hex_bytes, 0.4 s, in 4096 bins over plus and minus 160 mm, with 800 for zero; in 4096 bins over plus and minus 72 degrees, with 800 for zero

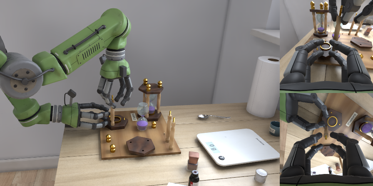R -68 381 778, 0 100 0, 79 0 62, 19, tips 18 -18 147, 18 17 147, -18 17 146, -18 -18 146. L -109 458 811, 95 16 26, 27 -1 -96, 13, tips 18 15 146, 18 -15 146, -18 -15 147, -18 15 147. Base. Camera 506, 1 41 91, 100 -4 0

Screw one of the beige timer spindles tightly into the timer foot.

83D8A77FE8027FC2E5D7E800800800800800800800800800800800800800800800800800800E39800800800800800800800800800800800800800800800
